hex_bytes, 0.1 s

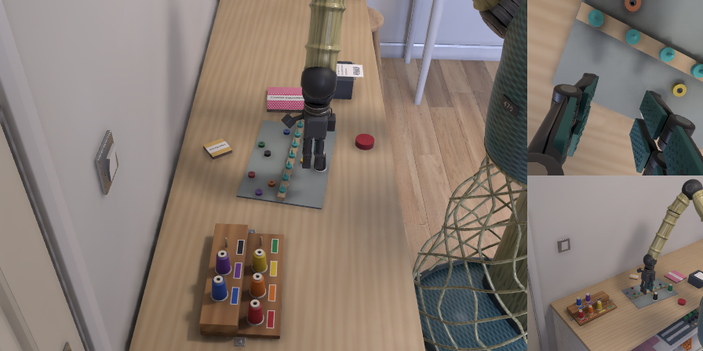R 130 972 1169, -1 100 0, 6 0 100, 44. Base. Camera 1080, 0 67 75, 100 0 0

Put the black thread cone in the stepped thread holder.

79C8EE81F8008008009B5800800800
